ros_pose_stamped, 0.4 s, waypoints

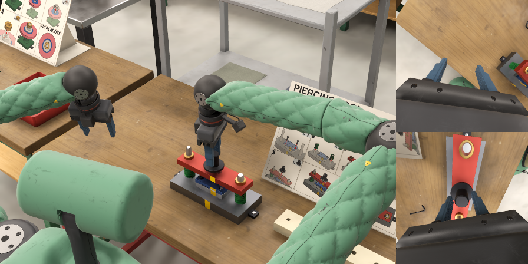R 665 112 145, 0 0 -100, -98 -19 0, 43. L 569 430 182, 28 10 -96, 36 -93 0, 68. Camera -406 -551 1149, 67 45 -59, 52 -85 -4
right_pose: {position: {x: 0.6651, y: 0.1121, z: 0.1452}, orientation: {x: 0.770, y: -0.637, z: 0.000, w: 0.002}}
right_gripper: {position: 0.0434}
left_pose: {position: {x: 0.5690, y: 0.4301, z: 0.1818}, orientation: {x: -0.972, y: -0.179, z: -0.146, w: 0.025}}
left_gripper: {position: 0.0679}

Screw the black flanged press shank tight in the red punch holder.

right_pose: {position: {x: 0.6651, y: 0.1118, z: 0.1457}, orientation: {x: 0.920, y: -0.393, z: 0.001, w: 0.002}}
right_gripper: {position: 0.0443}
left_pose: {position: {x: 0.5691, y: 0.4307, z: 0.1815}, orientation: {x: -0.973, y: -0.179, z: -0.146, w: 0.025}}
